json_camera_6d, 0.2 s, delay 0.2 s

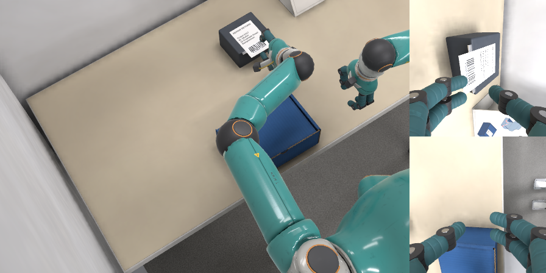R 374 -112 1560, -4 29 96, 50 83 -23, 29, tips 0 -24 145, 12 23 146, -12 23 147. L 170 -250 1695, -26 -34 90, -31 -86 -41, 26, tips 0 22 145, 12 -21 146, -12 -21 147. Base. Camera 2315, -9 -47 -88
{"right": {"position": [0.374, -0.112, 1.560], "rotation": [0.863, -0.472, 0.177, 0.503, 0.833, -0.230], "gripper": 0.029, "thumb": [0.000, -0.024, 0.145], "index": [0.012, 0.023, 0.146], "middle": [-0.012, 0.023, 0.147]}, "left": {"position": [0.170, -0.250, 1.695], "rotation": [-0.914, 0.386, -0.122, -0.309, -0.859, -0.408], "gripper": 0.026, "thumb": [0.000, 0.022, 0.145], "index": [0.012, -0.021, 0.146], "middle": [-0.012, -0.021, 0.147]}, "base": [0.000, 0.000, 0.000]}

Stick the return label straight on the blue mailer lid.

{"right": {"position": [0.374, -0.112, 1.560], "rotation": [0.863, -0.473, 0.177, 0.503, 0.833, -0.230], "gripper": 0.030, "thumb": [0.000, -0.024, 0.145], "index": [0.012, 0.022, 0.146], "middle": [-0.012, 0.023, 0.146]}, "left": {"position": [0.171, -0.238, 1.737], "rotation": [-0.918, 0.379, -0.118, -0.304, -0.861, -0.407], "gripper": 0.026, "thumb": [0.000, 0.022, 0.145], "index": [0.012, -0.021, 0.147], "middle": [-0.012, -0.021, 0.147]}, "base": [0.000, 0.000, 0.000]}
